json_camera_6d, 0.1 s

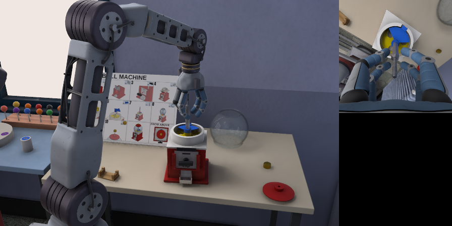R 72 -1 1164, 1 91 41, 91 -18 38, 22, tips 18 -19 147, 18 19 147, -18 19 146, -18 -19 146. Base. Camera 728, -1 -91 -41
{"arm": {"position": [0.072, -0.001, 1.164], "rotation": [-0.417, -0.363, 0.833, 0.909, -0.181, 0.376], "gripper": 0.022, "thumb": [0.018, -0.019, 0.147], "index": [0.018, 0.019, 0.147], "middle": [-0.018, 0.019, 0.146], "ring": [-0.018, -0.019, 0.146]}, "base": [0.000, 0.000, 0.000]}

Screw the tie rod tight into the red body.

{"arm": {"position": [0.078, -0.004, 1.168], "rotation": [-0.779, -0.243, 0.578, 0.627, -0.326, 0.708], "gripper": 0.023, "thumb": [0.018, -0.019, 0.147], "index": [0.018, 0.020, 0.147], "middle": [-0.018, 0.018, 0.147], "ring": [-0.018, -0.019, 0.146]}, "base": [0.000, 0.000, 0.000]}
